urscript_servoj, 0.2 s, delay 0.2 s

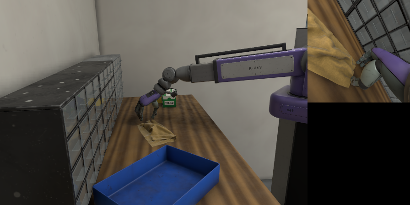R joints 70 82 81 22 -47 -57, 326 -606 40, -10 -22 -97, 88 -47 2, 44, tips 15 18 122, 21 77 123, 4 77 123, -12 78 120, -28 79 107. Torso joints 673. Camera 1093 163 423, -70 -66 -28, -68 73 -3
servoj([1.2209, 1.4338, 0.081, 0.3801, -0.8160, -0.9897])
rq_move(135)
set_thumb([0.015, 0.018, 0.122])
set_index([0.021, 0.077, 0.123])
set_middle([0.004, 0.077, 0.123])
set_ring([-0.012, 0.078, 0.120])
set_little([-0.028, 0.079, 0.107])
set_torso([0.673])

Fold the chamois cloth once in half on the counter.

servoj([1.2217, 1.4043, 0.084, 0.3949, -0.7862, -1.0065])
set_middle([0.004, 0.077, 0.122])
